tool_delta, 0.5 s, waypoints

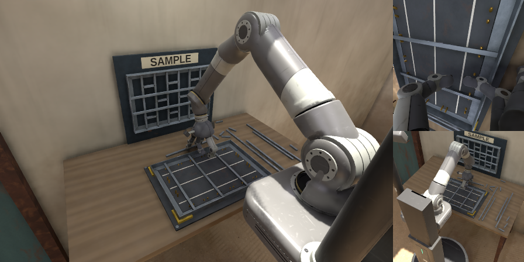R 69 637 798, 17 95 -26, -53 31 79, 19, tips 0 -22 158, 30 124 157, 0 20 160, -30 122 160. Base. Camera 680, 2 53 85, 100 -3 0

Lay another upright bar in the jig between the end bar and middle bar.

R499517482510500500499t500500500i500500500m500500500r500504497 B500500500
